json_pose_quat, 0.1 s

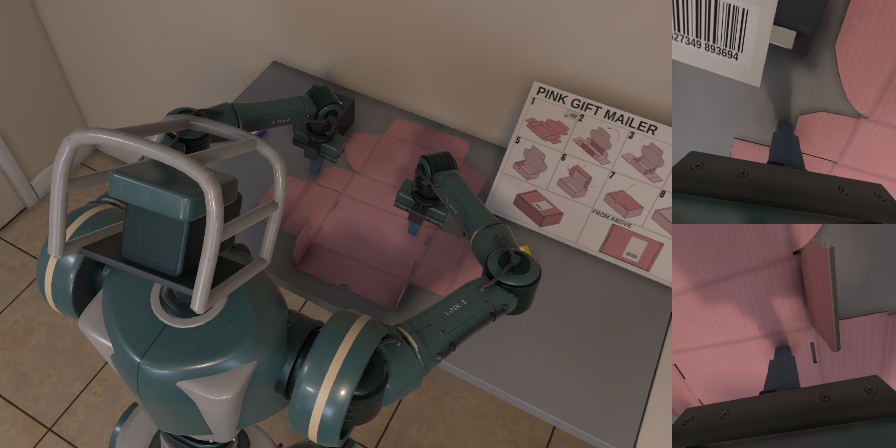R 543 -148 875, 0 12 -99, 0 -99 -12, 0. L 605 128 877, 0 13 -99, 0 -99 -13, 0. Base. Camera -262 -360 1964, 54 27 -80, 45 -90 0
{"right": {"position": [0.543, -0.148, 0.875], "rotation": [0.062, -0.998, -0.001, -0.001], "gripper": 0.000}, "left": {"position": [0.605, 0.128, 0.877], "rotation": [0.065, -0.998, -0.002, 0.000], "gripper": 0.000}, "base": [0.000, 0.000, 0.000]}

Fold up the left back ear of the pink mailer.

{"right": {"position": [0.543, -0.149, 0.868], "rotation": [0.062, -0.998, -0.001, 0.001]}, "left": {"position": [0.605, 0.124, 0.870]}}
